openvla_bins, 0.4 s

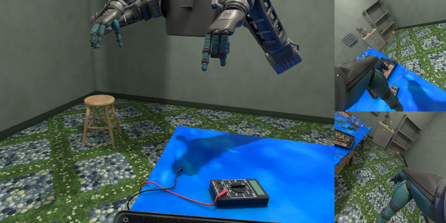R -236 -272 847, -4 93 36, -60 27 -76, 96, tips 15 -12 123, 21 106 124, 4 106 125, -13 107 122. L 127 -127 557, -3 93 36, 60 -27 76, 72, tips 15 12 123, 15 -106 124, 6 -44 74, -10 -40 66. Base. Camera 380, 4 -93 -36

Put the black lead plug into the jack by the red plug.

128 128 128 128 128 128 255 128 128 128 128 128 128 128 128 128 128 128 128 128 128 128 128 128 128 190 128 128 128 128 128 128 128 128 128 128 128 128 135 112 89
